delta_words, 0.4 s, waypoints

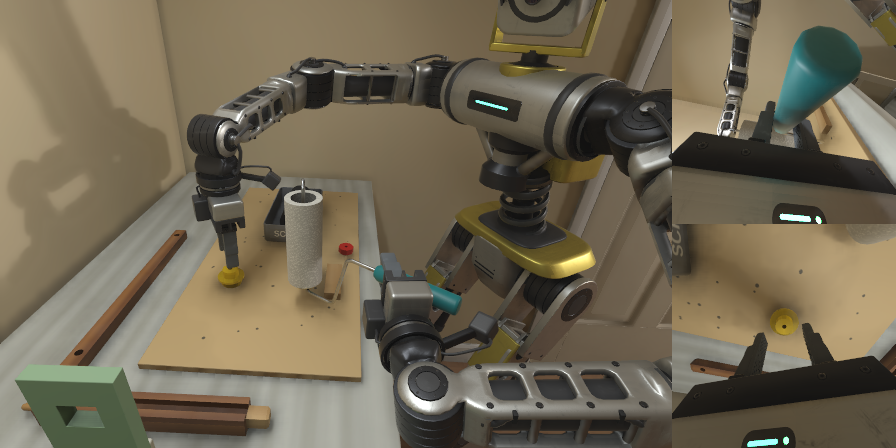R -180 367 552, 0 100 0, 45 0 -90, 50. L 84 307 425, -6 -1 100, 1 100 1, 25. Base. Camera 448, 2 48 88, 100 -4 0

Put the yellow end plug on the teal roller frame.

R down 35 cw 1 L right 0 tipaway 0 close 25 B500500500
